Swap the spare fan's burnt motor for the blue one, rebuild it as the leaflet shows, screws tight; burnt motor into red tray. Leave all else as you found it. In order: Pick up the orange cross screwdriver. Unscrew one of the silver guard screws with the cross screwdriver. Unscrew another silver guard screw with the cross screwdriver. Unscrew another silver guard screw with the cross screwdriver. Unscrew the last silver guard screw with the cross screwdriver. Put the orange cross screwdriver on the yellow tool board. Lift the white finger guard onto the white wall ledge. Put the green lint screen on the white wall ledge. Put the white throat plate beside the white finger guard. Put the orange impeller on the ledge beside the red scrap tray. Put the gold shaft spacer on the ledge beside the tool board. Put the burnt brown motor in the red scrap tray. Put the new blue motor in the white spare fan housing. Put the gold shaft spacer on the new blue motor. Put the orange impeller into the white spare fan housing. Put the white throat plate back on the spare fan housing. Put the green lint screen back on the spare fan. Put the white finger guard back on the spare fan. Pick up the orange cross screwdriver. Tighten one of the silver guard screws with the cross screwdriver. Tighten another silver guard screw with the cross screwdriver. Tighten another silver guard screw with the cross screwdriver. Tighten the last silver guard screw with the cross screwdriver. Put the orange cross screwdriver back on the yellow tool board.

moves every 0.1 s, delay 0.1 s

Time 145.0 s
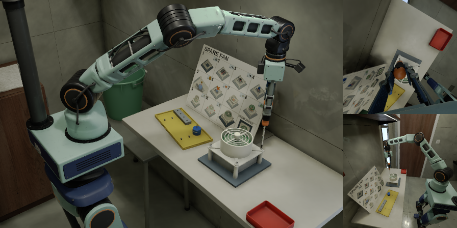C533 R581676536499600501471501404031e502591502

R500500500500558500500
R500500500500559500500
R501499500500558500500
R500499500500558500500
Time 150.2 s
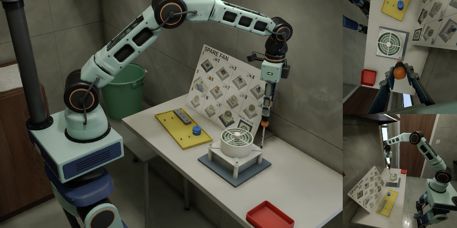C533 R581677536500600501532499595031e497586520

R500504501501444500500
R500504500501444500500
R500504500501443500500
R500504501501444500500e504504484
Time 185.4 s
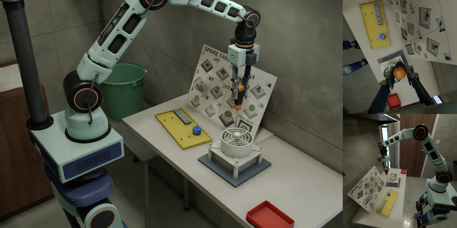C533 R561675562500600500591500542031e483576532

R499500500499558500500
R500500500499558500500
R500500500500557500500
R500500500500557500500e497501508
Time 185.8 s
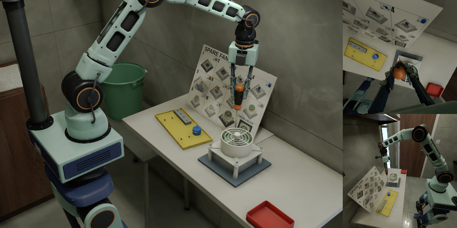C533 R560676562499600500590501455031e481577538

R499500500500553500500
R500499500500534500500
hold
hold
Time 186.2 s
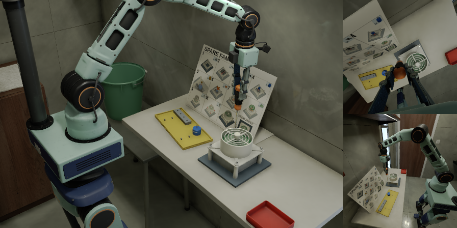C533 R560676562499600501538501407031e480577541

R500500500500500500500
hold
R500501500
R500504499
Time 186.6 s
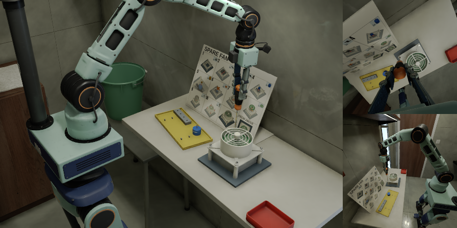C533 R560676562499600500536501407031e480577541

R500507499500496500500
R500505500500477500500
R500502500500456500500
R500502500500446500500
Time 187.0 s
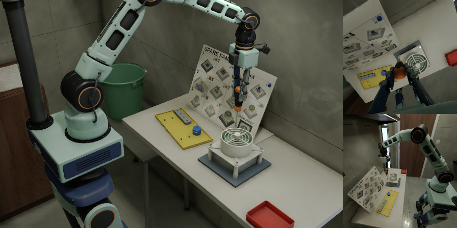C533 R560677562499600500549501413031e481577541

R500502500500444500500
R500502500500444500500
R501502499500444500500
R501502499500444500500
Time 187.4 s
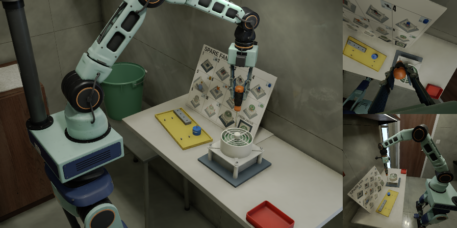C533 R560677562500600500598500478031e482576536

R501502500500443500500
R501502500500444500500
R501502500500444500500e506500484
R500502500500444500500
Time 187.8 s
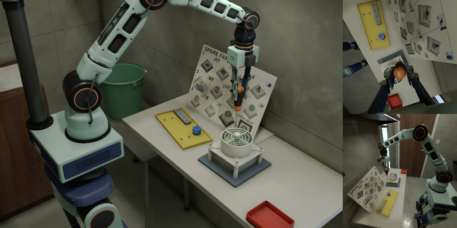C533 R560677562500600500581500559031e484576531

R500502500501444500500
R500502500501443500500
R500502500500444500500
R500502500500445501500
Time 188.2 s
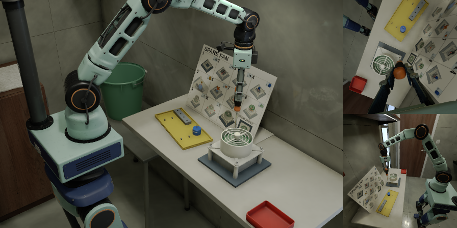C533 R560677562500600501509499600031e486576525

R500502500500444501500
R500502500500444501500
R500502500500444500500
R500502500500443500500e508505484
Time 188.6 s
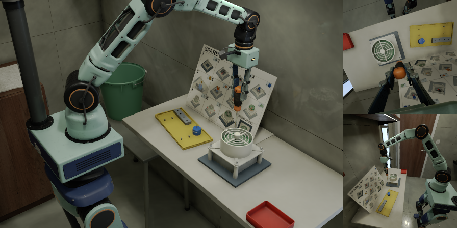C533 R560677562500600501432499573031e488577521

R500502499500443501500
R500502499500444501500
R499502499500444500500
R499502499500444500500
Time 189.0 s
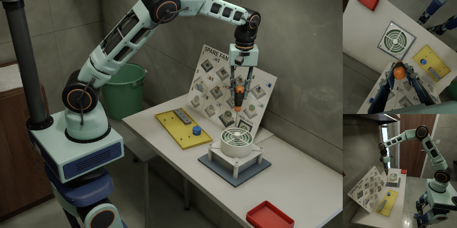C533 R560677562499600501400499497031e491579514

R500502499500445501500
R501502499500444501500
R500502499500443500500
R500502499500444500500e509510485
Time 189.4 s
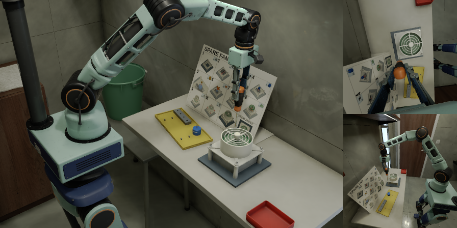C533 R560677562499600501436500423031e494582510

R500502499500444500500
R501502499500444501500
R500502499500448501500
R500502499500467500500
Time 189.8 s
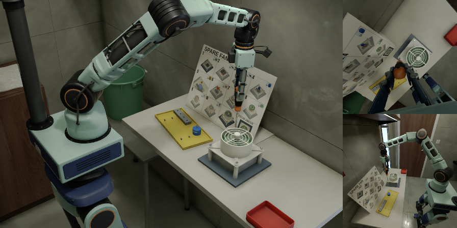C533 R560676562499600500516500401031e498586504

hold
hold
hold
R500497500500502500500
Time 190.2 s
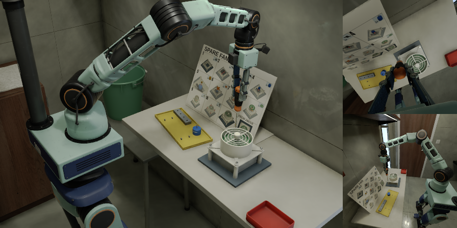C533 R560676562499600500543501410031e498587502

R500490500500505500500
R497481503500509500500
R492476509500515500500
R482482521500527500500
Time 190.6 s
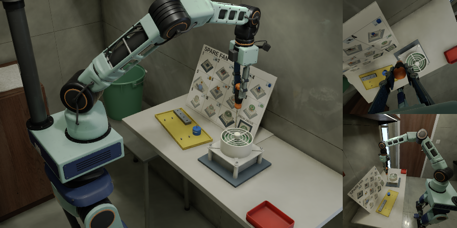C533 R560672562499600501536501407031e497585503

R472493532500537500500
R467502538500545500500
R465506540501550500500
R466508538501553500500e487490524
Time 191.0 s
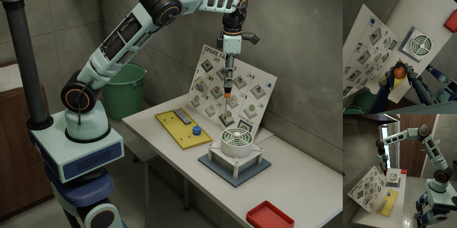C533 R549668575499600501484500401031e490578512

R467508537501555501500
R468508536501555501500
R469508536501555500500
R469507536501555500500
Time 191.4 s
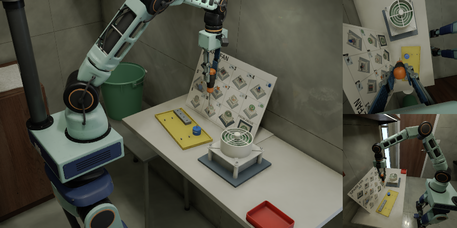C533 R534672591499600501417500444031e484574523

R469507536501555500500
R467508537501555500500
R466508538501554500500
R466509538501551501500
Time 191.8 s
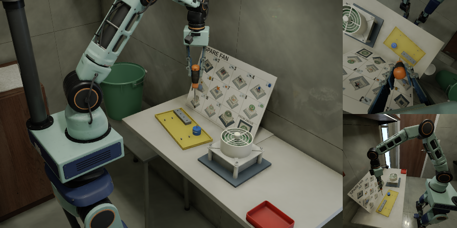C533 R520676607500600502403500525031e477573536

R466513538501548501500
R473520530501539500500
R482524521501529500500
R491522510501516500500
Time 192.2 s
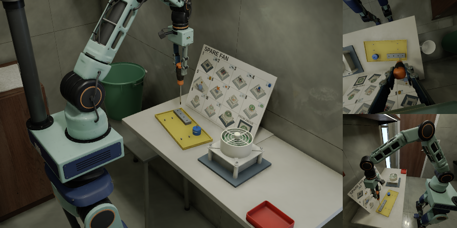C533 R506682623501600501442500581031e471575549

R498515503501505500500
R500508499
hold
hold
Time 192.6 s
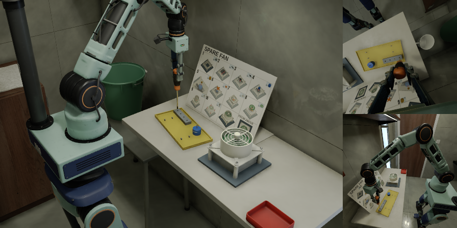C533 R503689625501600502455499589031e471578553

hold
hold
hold
hold
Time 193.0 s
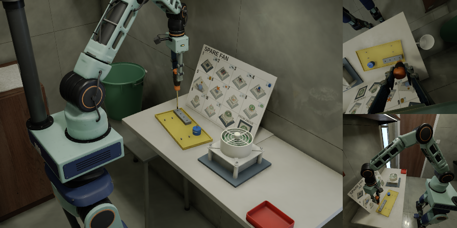C533 R503689625501600502454499589031e471577553

hold
hold
R500502500
R501504500
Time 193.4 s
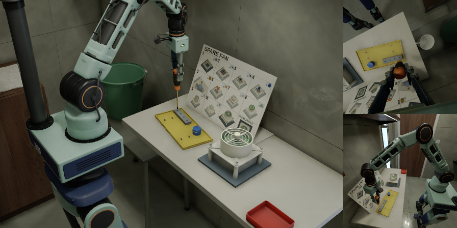C533 R503689625501600502454499589031e471577553

R501507500
R500507500
R499505500
hold
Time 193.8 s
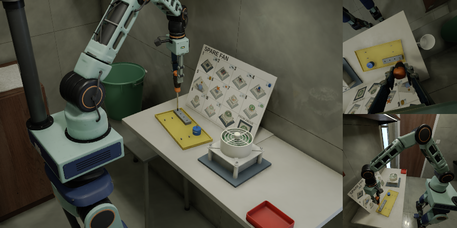C533 R504692625501600502454499589031e472578553

R500500500
hold
hold
R500502500
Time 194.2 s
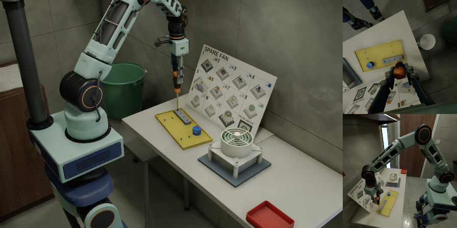C533 R504692625501600502454499589031e472579554

R500505500
R500505500
R500504500
hold
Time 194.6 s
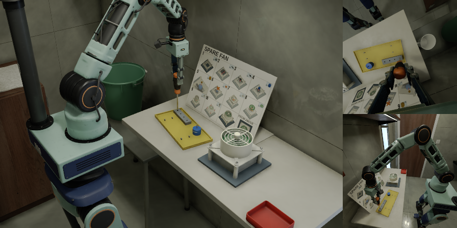C533 R504694625501600502454499589031e472579554

hold
R500500501500500500513
hold
hold
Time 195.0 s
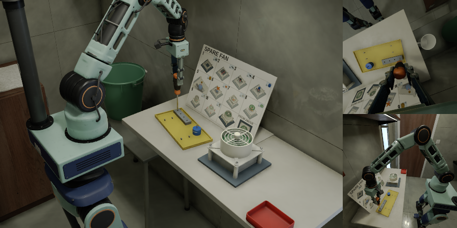C533 R504694625501600502454499589031e472579554

hold
hold
hold
R500498500
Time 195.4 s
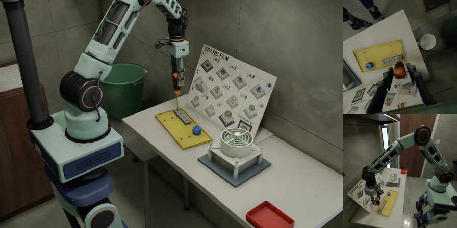C533 R504694625501600502454499589044e472579554

R500488500e500496494
R500477500
R501470499
R501469499
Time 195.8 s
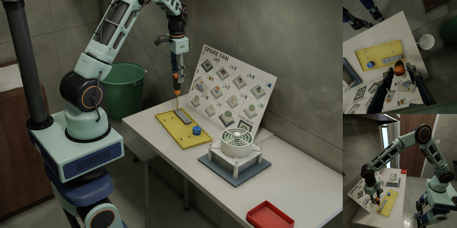C533 R504689625501600502454499589044e472578552

R504471494
R508476486500499500500
R517485473500498500500
R524496462499498500500
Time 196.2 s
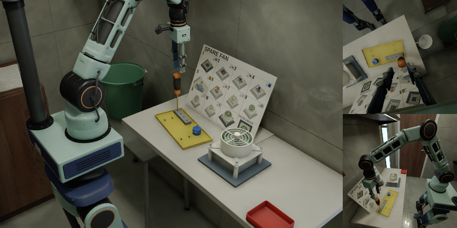C533 R506677622501600502454499589044e469573547

R527504457499498501500
R527508456499497501500
R527509457499497500500
R526509457500497500500
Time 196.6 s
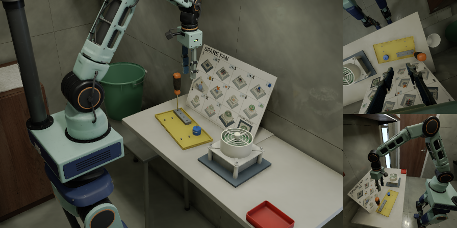C533 R517677604501600502450499587044e470570538

R526508456500497500500
R527508457499497500500
R527509457499497500500e511502482
R527510457499497500500
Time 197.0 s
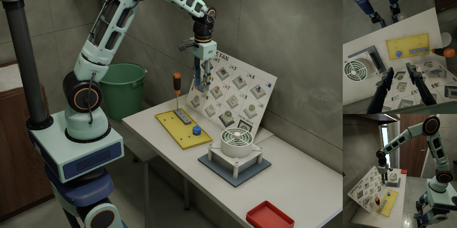C533 R529681585501600502446499584044e473569530

R527508456499497500500
R526508457499497500500
R527509457500497500500
R527509457500497500500
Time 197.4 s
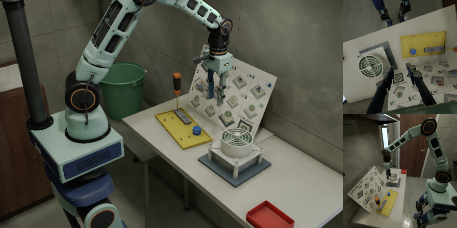C533 R541685566500600501442499582044e478570522

R527509457499497500500
R526511458499497500500
R522515464
R517517471500499500500
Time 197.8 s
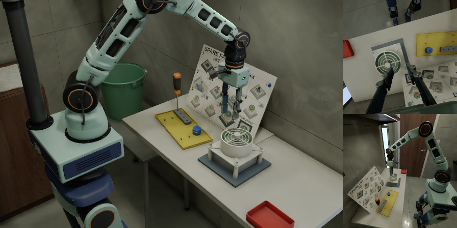C533 R553689548499600501438499579044e484574515

R511516483
R505512493499499499500
R501507498
hold
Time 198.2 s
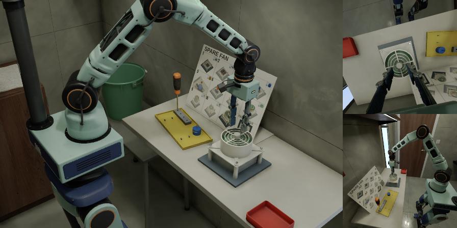C533 R558696539499600501437499578044e489577512

hold
hold
hold
hold
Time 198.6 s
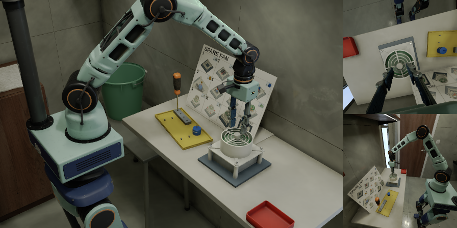C533 R558697539500600500437499578044e489577513

hold
R500510500
R501519499
R501519499
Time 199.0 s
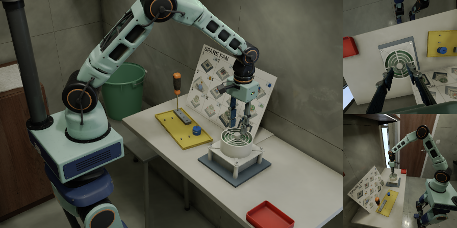C533 R558698539500600500437500578044e490578513

R500514500
R499507501
hold
R500500500
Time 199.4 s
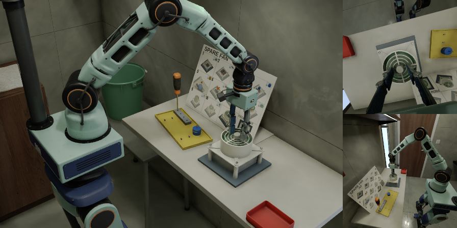C533 R558704539500600500437499578044e493581513

hold
hold
R500500500500500500460
R500500500500500500460
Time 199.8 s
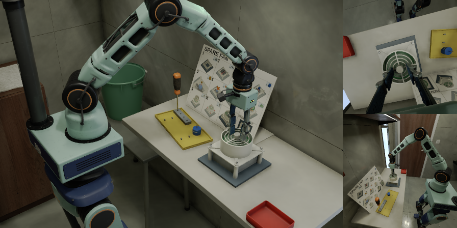C533 R558704539500600500437500578044e493581513

R500500500500500500460
R500500500500500500463
hold
hold
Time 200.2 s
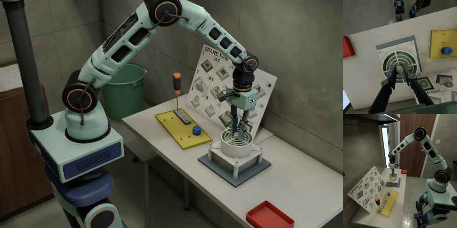C533 R558704539500600500437500578023e493581513

hold
hold
hold
hold
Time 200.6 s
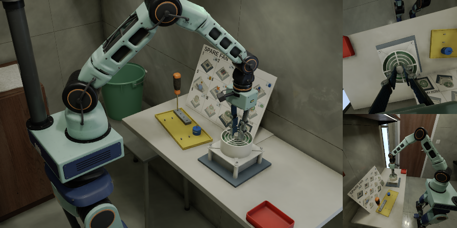C533 R558704539500600500437500578023e493581513

R500496500
R500493500
R500492500
R500494500
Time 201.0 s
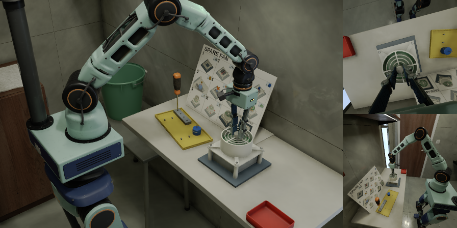C533 R558703539500600500437500578023e492580513

hold
R500499500
R500499500
hold
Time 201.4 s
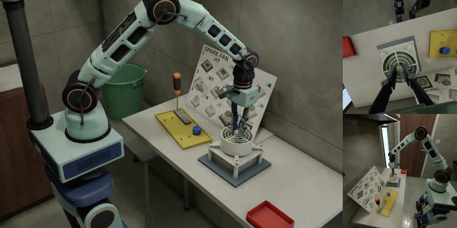C533 R558702539500600500437500578023e492579513

hold
hold
R500488500
R500475500
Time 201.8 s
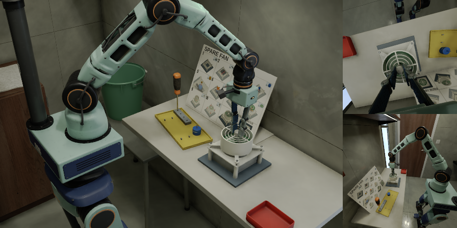C533 R558701539500600500437500578023e491579513

R501468499
R504470496e491493493
R512479487
R520491478
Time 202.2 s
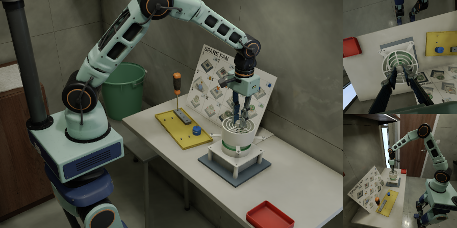C533 R559689538500600500437500578023e487575511

R528503471501501501500
R532510466
R535512463
R534512464
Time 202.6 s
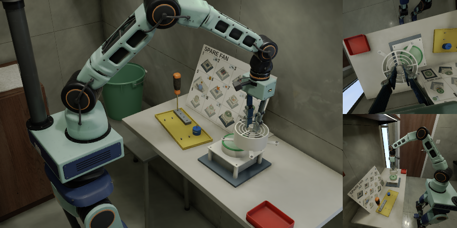C533 R570689526498600501438498578023e494581506

R532516465
R531522467
R529530470
R524535475
